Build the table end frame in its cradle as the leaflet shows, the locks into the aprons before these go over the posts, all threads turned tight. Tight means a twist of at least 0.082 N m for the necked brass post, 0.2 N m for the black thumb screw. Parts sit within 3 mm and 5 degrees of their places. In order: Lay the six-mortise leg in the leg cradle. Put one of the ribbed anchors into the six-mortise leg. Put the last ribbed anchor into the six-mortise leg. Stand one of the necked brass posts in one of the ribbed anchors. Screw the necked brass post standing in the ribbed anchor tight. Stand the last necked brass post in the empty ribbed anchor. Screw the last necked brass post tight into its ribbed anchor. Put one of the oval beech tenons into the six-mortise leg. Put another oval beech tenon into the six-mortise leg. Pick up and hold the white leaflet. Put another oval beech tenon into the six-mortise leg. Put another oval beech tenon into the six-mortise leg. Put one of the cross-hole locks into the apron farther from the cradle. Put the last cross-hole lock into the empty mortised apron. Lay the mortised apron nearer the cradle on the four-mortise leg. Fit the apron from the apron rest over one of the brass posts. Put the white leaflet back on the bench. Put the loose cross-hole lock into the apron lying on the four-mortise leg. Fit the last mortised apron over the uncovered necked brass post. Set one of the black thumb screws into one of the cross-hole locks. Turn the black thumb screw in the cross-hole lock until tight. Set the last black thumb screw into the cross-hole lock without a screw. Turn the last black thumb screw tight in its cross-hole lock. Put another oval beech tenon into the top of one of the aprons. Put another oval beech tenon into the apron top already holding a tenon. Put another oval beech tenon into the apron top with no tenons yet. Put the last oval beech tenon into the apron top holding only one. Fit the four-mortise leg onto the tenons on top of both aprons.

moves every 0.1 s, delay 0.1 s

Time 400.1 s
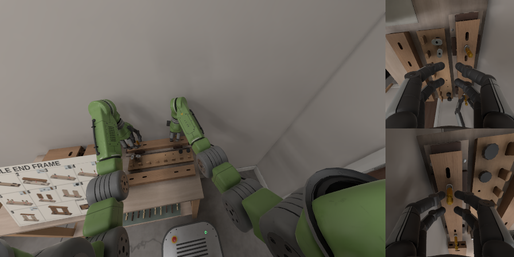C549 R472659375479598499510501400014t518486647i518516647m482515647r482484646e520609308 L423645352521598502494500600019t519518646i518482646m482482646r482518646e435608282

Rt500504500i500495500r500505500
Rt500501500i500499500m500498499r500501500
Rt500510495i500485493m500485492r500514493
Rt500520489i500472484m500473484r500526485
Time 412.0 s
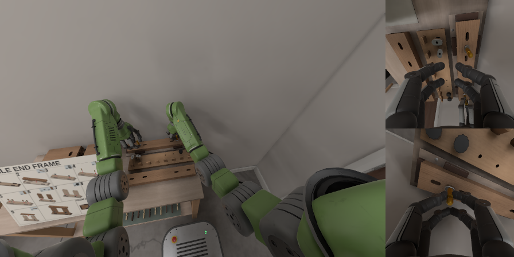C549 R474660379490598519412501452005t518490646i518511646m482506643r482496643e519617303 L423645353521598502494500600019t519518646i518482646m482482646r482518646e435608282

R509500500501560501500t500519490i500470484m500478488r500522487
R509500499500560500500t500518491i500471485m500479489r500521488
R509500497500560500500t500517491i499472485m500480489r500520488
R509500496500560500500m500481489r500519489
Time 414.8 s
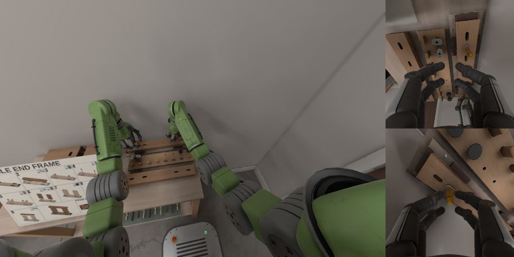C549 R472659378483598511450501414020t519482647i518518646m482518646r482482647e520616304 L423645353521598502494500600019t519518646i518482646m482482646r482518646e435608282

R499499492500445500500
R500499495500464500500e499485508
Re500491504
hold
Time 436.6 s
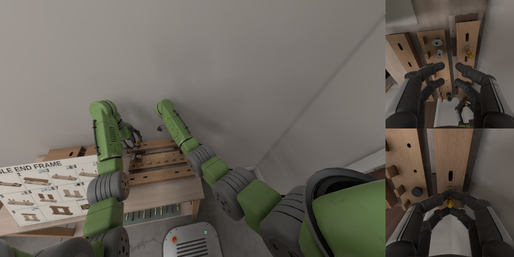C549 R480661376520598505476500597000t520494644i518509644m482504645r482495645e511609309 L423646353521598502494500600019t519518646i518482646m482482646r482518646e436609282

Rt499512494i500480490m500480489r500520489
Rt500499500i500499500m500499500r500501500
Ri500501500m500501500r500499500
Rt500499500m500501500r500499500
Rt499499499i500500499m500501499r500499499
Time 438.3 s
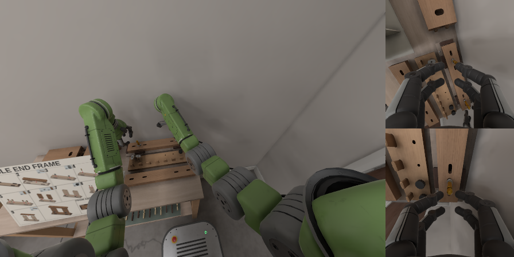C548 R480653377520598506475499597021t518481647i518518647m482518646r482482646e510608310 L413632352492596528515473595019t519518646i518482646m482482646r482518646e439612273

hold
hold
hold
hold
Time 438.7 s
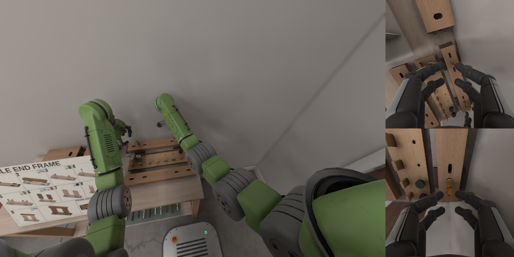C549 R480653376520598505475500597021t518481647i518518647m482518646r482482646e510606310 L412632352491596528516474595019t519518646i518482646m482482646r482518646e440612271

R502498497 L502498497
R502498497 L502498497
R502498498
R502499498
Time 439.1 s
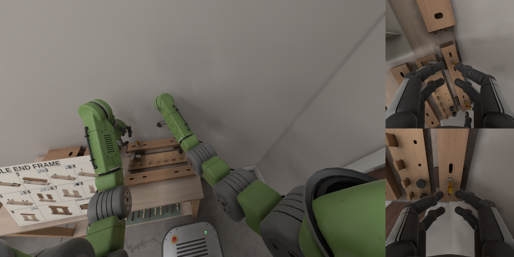C548 R480652376520598506475500597021t518481647i518518647m482518646r482482646e510607310 L413632352491596528516474595019t519518646i518482646m482482646r482518646e440612272

hold
hold
R494490492503499495500t500501500i500499500m500499500 L489479490508493498500
R487485483505498489500m500500501 L477460480515487497500
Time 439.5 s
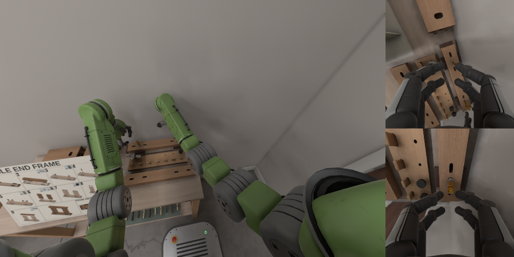C549 R480652376521598506475500597021t518481647i518518647m482518646r482482646e510607309 L412632351491596528515473595019t519518646i518482646m482482646r482518646e440612271

R484490471504496483500m500500501 L470450472519488502500
R488503463501493479500m500501500 L471453469518492509500
R492513456502486476500m500500499 L474455469517495515500
R497517453505484477500 L478458471515496518500
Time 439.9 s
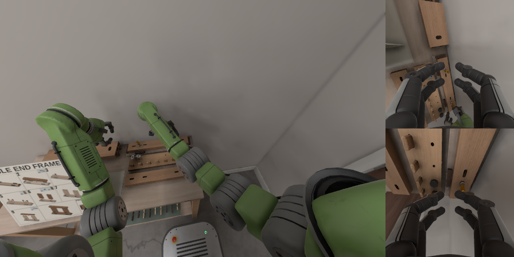C548 R475650365543589513468502595019t518482647i518518647m482518647r482482646e503605303 L400612341480584550504449586019t519518646i518482646m482482646r482518646e438614264

R502517452505499489500i500501500 L484467477512495513500
R506513456503517503500 L489477484509495506500
R506512470501522509500 L494489492
R504512483499517508500
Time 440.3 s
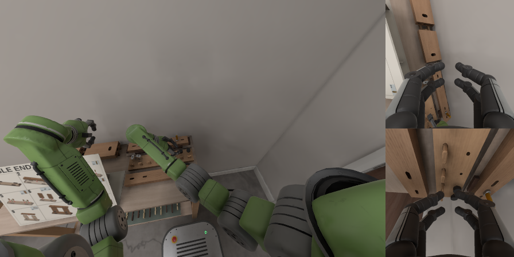C548 R476656347553583516472500596020t518482647i518518647m482518646r482482646e503611290 L393599334465571561507437577019t519518646i518482646m482482646r482518646e439618258

R502508494498510505500 L500499500500499500500
R501503498
hold
R501499498
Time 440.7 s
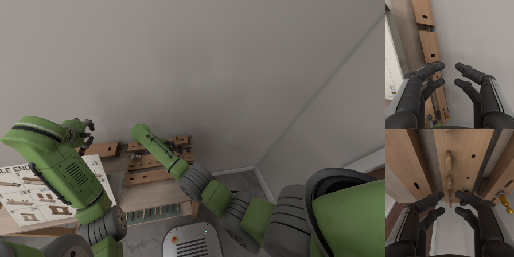C549 R476660343549587509483500599020t518482647i518518647m482518646r482482646e505610289 L393599333464571561506437577019t519518646i518482646m482482646r482518646e438618257

hold
hold
R501500500 L502500500
R501500501 L501500501
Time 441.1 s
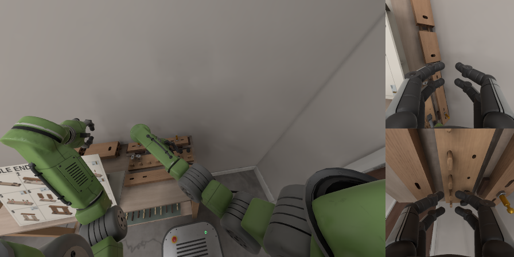C548 R476660343549587508483500599020t518482647i518518647m482518646r482482646e505610289 L393599333464571561506437577019t519518646i518482646m482482646r482518646e438618257

hold
Re501491499
hold
Re501493499
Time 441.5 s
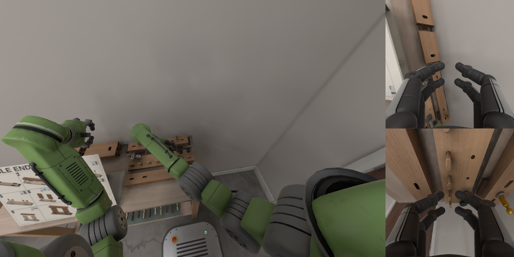C548 R476660344549587508483500599020t518482647i518518647m482518646r482482646e505609289 L393599333464571561506437577019t519518646i518482646m482482646r482518646e438618257

R501500499 L502499499
hold
R501502500
R501505500e500498500 Le500501501
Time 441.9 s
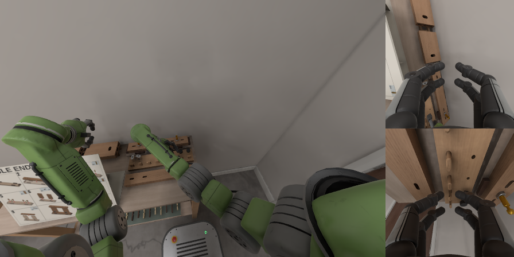C548 R476660344549587508483500599020t518482647i518518647m482518646r482482646e505609289 L393599334464571561506437577019t519518646i518482646m482482646r482518646e438618257

R501509499e500501500
R501513499e500505500
R501514499
R501510500
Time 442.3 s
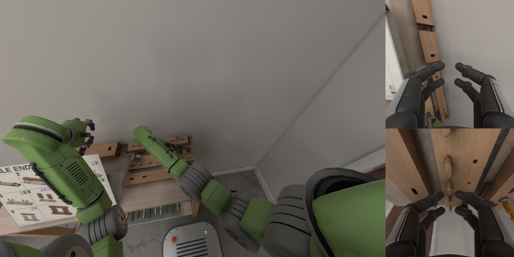C548 R476664344550586508483500599020t518482647i518518647m482518646r482482646e505610289 L393599334464571561506437577019t519518646i518482646m482482646r482518646e438618258

R501505499
hold
hold
hold
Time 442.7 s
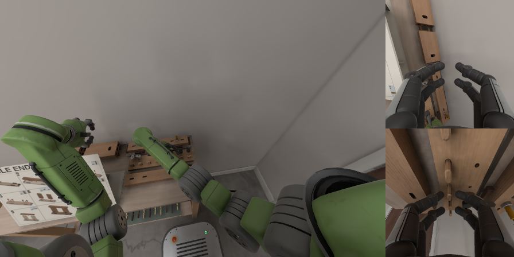C548 R476666344549587508483500599020t518482647i518518647m482518646r482482646e505612289 L393599334464571561506437577019t519518646i518482646m482482646r482518646e438618258

hold
Rt500505500i500495500m500496500r500504500
hold
Rt500505500i500495500m500496500
Rt500505500i500495500m500496500r500504500
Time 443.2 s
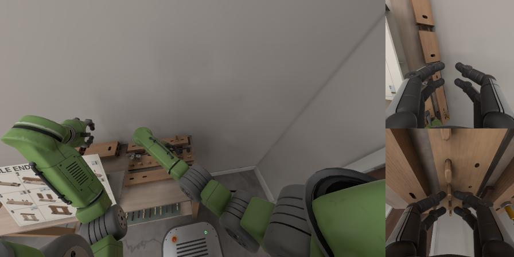C548 R476667344549587508483500599012t518486647i518515647m482515646r482485646e505612289 L393599334464571561506437577019t519518646i518482646m482482646r482518646e438618258

Rt500505500i500495500m500496500r500504500
Rt500505500i500495500m500496500r500504500
Rt500501500i500499500m500496501r500504501
Rm500496500r500504500
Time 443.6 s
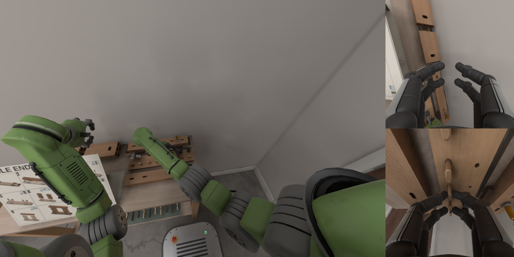C548 R476666344549587508483500599005t518490647i518512647m482511646r482489646e505612289 L393599334464571561506437577019t519518646i518482646m482482646r482518646e438618258

Rm500495500r500505500
Rt500502499i500497499m500498499r500501499
Rt500508497i500490496m500493497r500507497
Rt500512495i500482492m500486493r500514493
Rt500515492i500478489m500482490r500518490
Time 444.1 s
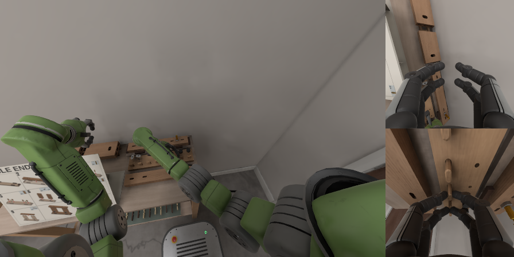C548 R476666344549587508483500599004t518491647i518511647m482506646r482493646e505612289 L393599334464571561506437577019t519518646i518482646m482482646r482518646e438618258

Rt500514493m500483491r500517491
R501498500
R501495500
R502490499
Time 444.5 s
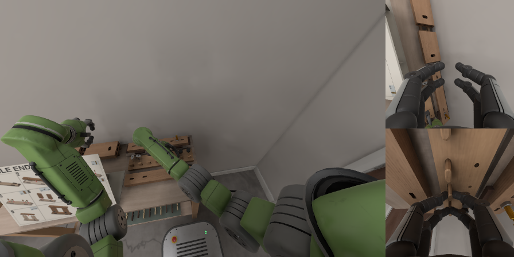C548 R476666344549587508483500599002t518492646i518510647m482505645r482495645e505612289 L393599334464571561506437577019t519518646i518482646m482482646r482518646e438618258

R502486499
R501483504502493497500
R500482513504481491500
R501477526506481489500
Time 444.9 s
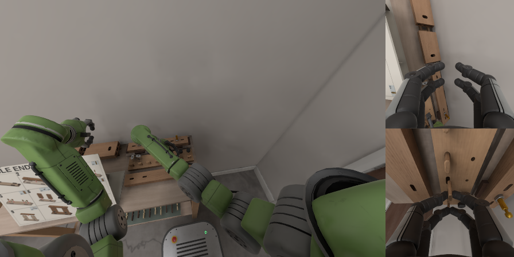C548 R476661346551585513477499597002t518492646i518510647m482505645r482495645e505609289 L393599334464571561506437577019t519518646i518482646m482482646r482518646e438618258

R505472538508492491500
R516472545508506494500
R532479544507517496500
R535492542502515500500
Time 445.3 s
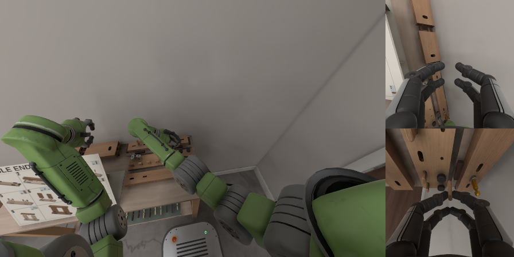C548 R480650362560576524471493595002t518492646i518510647m482505645r482495645e501604294 L393599334464571561506437577019t519518646i518482646m482482646r482518646e438618258

R525506541494503506500
R511512534491497511500
R501512520493501513500
R497508507496504511500
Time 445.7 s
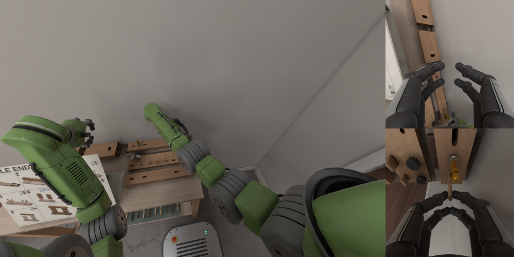C549 R488653377555582513479499598002t518492646i518510647m482505645r482495645e503599307 L393599333464571561506437577019t519518646i518482646m482482646r482518646e438618257

R498503500499503507500
hold
hold
hold
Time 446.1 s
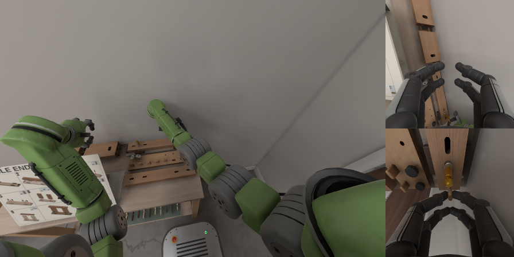C548 R487654378549587509483499598002t518492646i518510647m482505645r482495645e504598311 L393599333464571561506437577019t519518646i518482646m482482646r482518646e438618258

R502502498501499500500
R503504498
R502506497501499500500
R502505498
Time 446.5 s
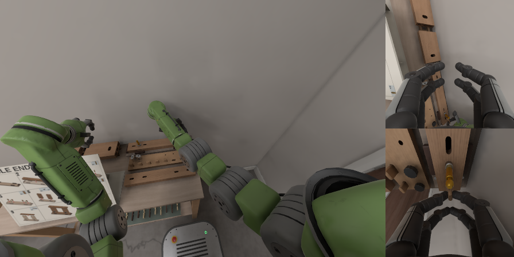C548 R488656378549587510482499598002t518492646i518510647m482505645r482495645e504600310 L393599333464571561506437577019t519518646i518482646m482482646r482518646e438618257

R501506498
R502505500
R501505499
R501505499
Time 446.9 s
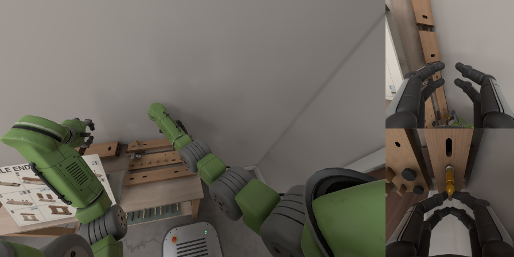C548 R488658378549587511481498598002t518492646i518510647m482505645r482495645e505601310 L393599333464571561506437577019t519518646i518482646m482482646r482518646e438618258

R501503499
R502501499
hold
hold
R501503498t500507497i500489495m500491496r500509496
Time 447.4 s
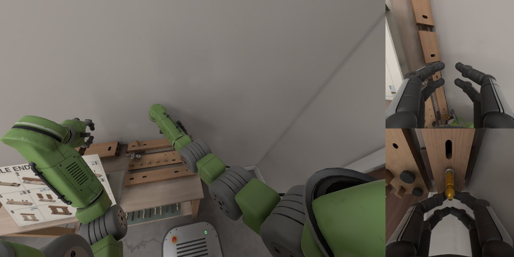C548 R487660377549587511481498598002t518492646i518510647m482505645r482495645e505602310 L393599333464571561506437577019t519518646i518482646m482482646r482518646e438618258

R501507498t499500500i500499500m500499500r500501500
R502506499t500499500i500501500m500501500r500499500
R502503499t500499500i500501500m500502500r500499500
Rt500498499i500502499m500502499r500498499
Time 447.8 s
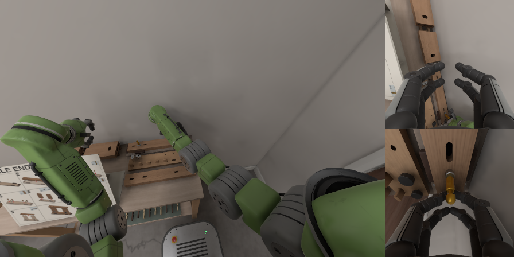C548 R487662377549587511481498598005t518490647i518512647m482507646r482493646e505602310 L393599333464571561506437577019t519518646i518482646m482482646r482518646e438618258

Rt500498500i500502500m500502500r500498500
R501496499t500492499i500508499m500508500r500491500
R501492499t501493500i500506500m500509501r500491501
R501487499i500503500
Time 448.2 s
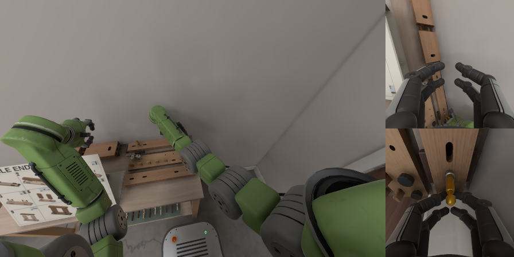C548 R487662377549587511481498598012t518487646i518515647m482510646r482490645e505602310 L393599333464571561506437577019t519518646i518482646m482482646r482518646e438618258

R502485498500499500500r500496501
R506482495498494501500m500502500
R510483491495487501500
R514486487490476503500m500501500r500499500
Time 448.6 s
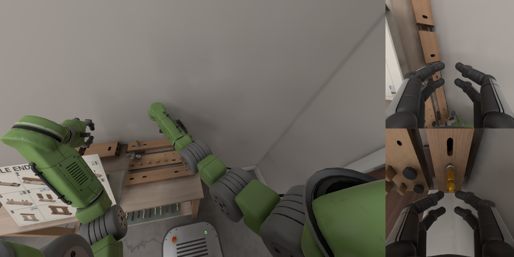C549 R488656377548587512478499598020t519482646i518518647m482517646r482483646e506602308 L393599333464571561506437577019t519518646i518482646m482482646r482518646e438618257

R515490484486466505500
R512494485484460505500
R506496488483458505500
R501498490484457505500
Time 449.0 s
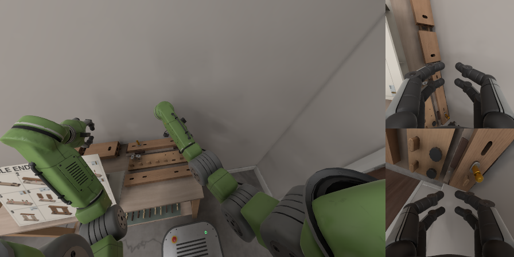C548 R492652372536592515439511578020t519482646i518518647m482518646r482482646e514608301 L393599333464571561506437577019t519518646i518482646m482482646r482518646e438618258

R496499491485456505500
R494500491487456504500
R492501489489456504500
R491503486490455503500
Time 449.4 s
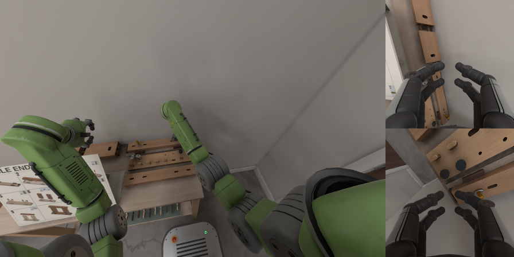C548 R491652368521597513404517524020t519482646i518518647m482518646r482482646e519608297 L393599334464571561506437577019t519518646i518482646m482482646r482518646e438618258

R490504483491455502500
R491505480493455500500
R492506478494455500500
R493506476494454500500
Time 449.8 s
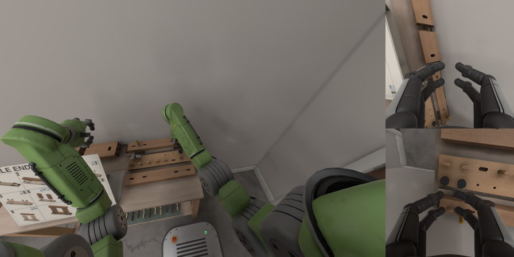C548 R486654362511599511409514460020t519482646i518518647m482518646r482482646e522609293 L393599333464571561506437577019t519518646i518482646m482482646r482518646e438618258

R495505476493454500500
R496504477494454500500
R496504478494455501500
R495506480494456502500
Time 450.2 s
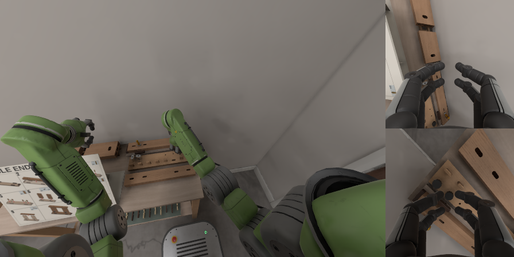C548 R483656352505600507453509412020t519482646i518518647m482518646r482482646e525609287 L393599334464571561506437577019t519518646i518482646m482482646r482518646e438618258

R495507483494459503500
R496510488496468504500
R497512493497478504500
R499509497499489502500
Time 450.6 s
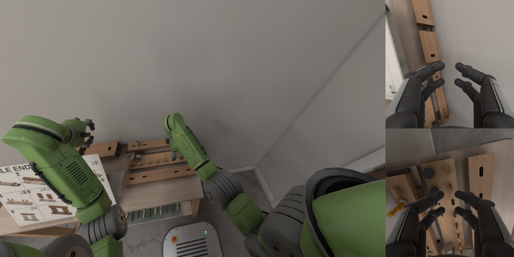C548 R481659345499600501508501400020t519482646i518518647m482518646r482482646e527609283 L393599334464571561506437577019t519518646i518482646m482482646r482518646e438618258

hold
hold
hold
R501503499
R500508499499501501500
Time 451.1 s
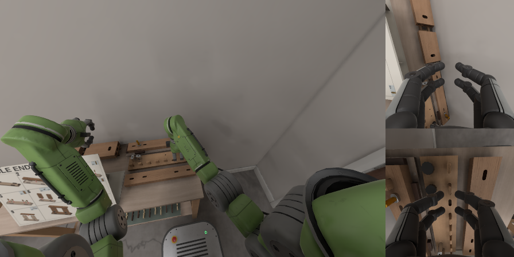C548 R480662345497600500518500402020t519482646i518518647m482518646r482482646e527610283 L393599334464571561506437577019t519518646i518482646m482482646r482518646e438618258

R500512499
R501513499
R501511499
R501508499
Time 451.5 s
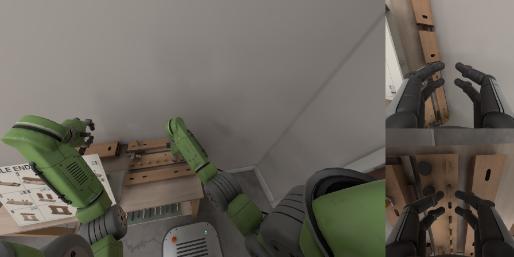C548 R480666345496600498517499401020t519482646i518518647m482518646r482482646e527612283 L393599334464571561506437577019t519518646i518482646m482482646r482518646e438618258

hold
hold
hold
hold
